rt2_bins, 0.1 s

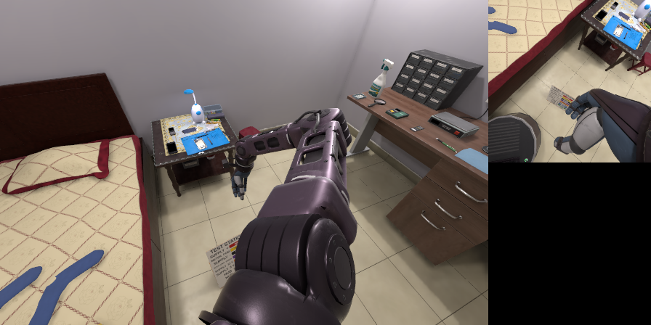R 285 -464 887, -36 55 -75, 61 -47 -64, 40, tips 12 13 104, 18 66 105, 3 66 106, -11 66 102, -23 68 92. Base. Head -65 44. Camera 85 -78 1488, 30 -64 -70, -91 -42 0

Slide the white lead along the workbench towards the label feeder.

0 127 141 121 131 123 114 129 128 128 128 128 128 128 128 128 128 128 128 128 128 128 128 128 128 128 128 128
